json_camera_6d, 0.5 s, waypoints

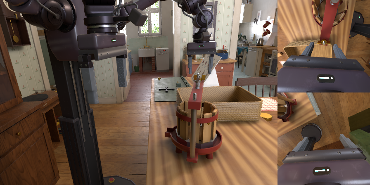R -67 -8 395, 6 95 31, -41 31 -86, 110. L 263 -92 735, 6 95 31, -96 -2 27, 68. Base. Camera 447, -6 -95 -31
{"right": {"position": [-0.067, -0.008, 0.395], "rotation": [0.908, 0.078, -0.411, -0.414, 0.307, -0.857], "gripper": 0.110}, "left": {"position": [0.263, -0.092, 0.735], "rotation": [-0.260, 0.318, -0.912, -0.964, -0.023, 0.266], "gripper": 0.068}, "base": [0.000, 0.000, 0.000]}

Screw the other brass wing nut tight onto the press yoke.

{"right": {"position": [-0.067, -0.009, 0.395], "rotation": [0.908, 0.078, -0.411, -0.414, 0.305, -0.857], "gripper": 0.110}, "left": {"position": [0.285, -0.153, 0.822], "rotation": [0.023, 0.310, -0.950, -0.998, 0.061, -0.004], "gripper": 0.068}, "base": [0.000, 0.000, 0.000]}
